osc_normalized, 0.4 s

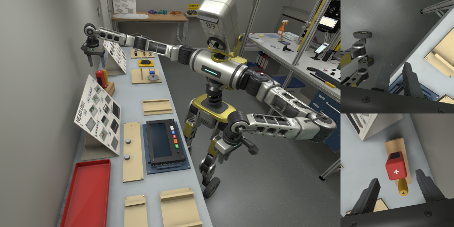R 411 -638 1122, 1 0 -100, 66 -75 1, 65. L 379 290 1032, 0 0 -100, 98 -20 0, 21. Base. Camera 877 424 1645, -57 -51 -64, -70 72 5

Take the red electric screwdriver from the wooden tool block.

[-0.011, -0.006, -0.335, -0.007, 0.012, 0.001, -0.18, 0.000, 0.000, 0.000, 0.000, 0.000, 0.000, 0.62, 0.000, 0.000, 0.000]
